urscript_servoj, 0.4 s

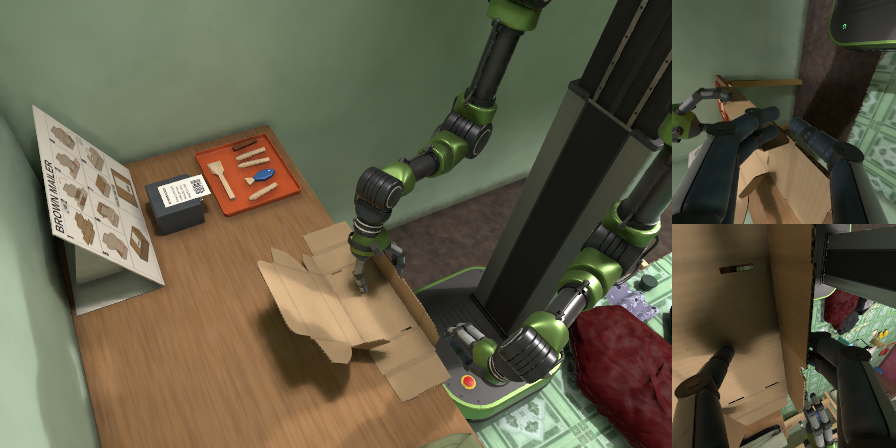R joints -20 4 100 5 -82 -152, 447 -25 45, -35 26 -90, -93 0 36, 70, tips 0 -66 147, 12 20 147, -12 23 146. L joints 18 -7 103 14 -100 -106, 399 183 30, 0 -82 -58, 1 58 -82, 10, tips 0 14 145, 12 -13 147, -12 -13 146. Torso joints 652. Base. Camera 915 514 1019, -34 -56 -76, -88 46 5
servoj([-0.3452, 0.0686, 1.7538, 0.0801, -1.4338, -2.6534]) # right
rq_move(113) # right
set_thumb([0.000, -0.066, 0.147]) # right
set_index([0.012, 0.020, 0.147]) # right
set_middle([-0.012, 0.023, 0.146]) # right
servoj([0.3136, -0.1226, 1.8026, 0.2488, -1.7520, -1.8532]) # left
rq_move(235) # left
set_thumb([0.000, 0.014, 0.145]) # left
set_index([0.012, -0.013, 0.147]) # left
set_middle([-0.012, -0.013, 0.146]) # left
set_torso([0.652])
set_base([0.000, 0.000, 0.0000])

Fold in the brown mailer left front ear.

servoj([-0.3386, 0.0902, 1.6833, 0.1116, -1.4723, -2.6583]) # right
rq_move(145) # right
set_thumb([0.000, -0.048, 0.151]) # right
set_index([0.012, 0.018, 0.147]) # right
set_middle([-0.012, 0.019, 0.145]) # right
servoj([0.1761, 0.0228, 1.6495, 0.2584, -1.7135, -1.7213]) # left
rq_move(233) # left
set_thumb([0.000, 0.014, 0.146]) # left
set_index([0.012, -0.013, 0.146]) # left
set_middle([-0.012, -0.013, 0.147]) # left
set_torso([0.651])
set_base([0.000, 0.000, 0.0001])
